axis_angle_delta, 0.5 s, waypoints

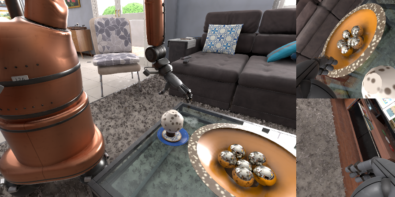R 429 17 585, 0 0 -100, 100 0 0, 81, tips 13 -10 103, 18 89 104, 3 90 105, -11 90 102. L 167 609 551, 0 0 -100, -71 -71 0, 81, tips 12 31 90, 18 -110 90, 3 -109 91, -11 -110 89. Camera 729 413 849, -88 13 -45, 15 99 -1

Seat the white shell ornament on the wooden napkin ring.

right position: 0.0 0.0 0.0
left position: -9.2 3.0 2.6; rotation: -1.00 0.04 0.08 0.2; gripper: 8.0; thumb: 0.0 0.0 0.0; index: 0.0 0.0 0.0; middle: 0.0 0.0 0.0; ring: 0.0 0.0 0.0
